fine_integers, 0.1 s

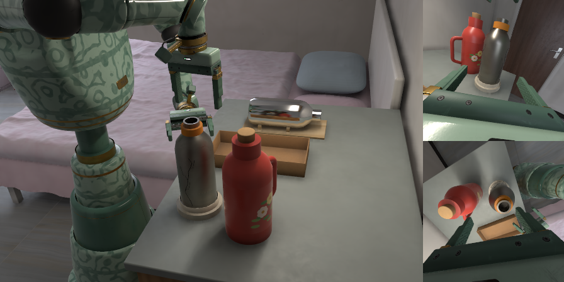R 428 -156 328, 2 -1 -100, -98 20 -2, 94. L 336 3 138, 41 -91 -1, -91 -41 0, 110. Base. Camera 736 -975 729, -28 81 -51, 95 29 -7
42794,-15639,32770,-19782,24279,-235,9397,33640,304,13814,15227,-9858,15073,11000,0,0,0

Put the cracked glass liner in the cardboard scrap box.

40485,-14757,32732,-17702,25833,-53,9397,33635,313,13813,15240,-9857,15070,11000,-1,1,-1
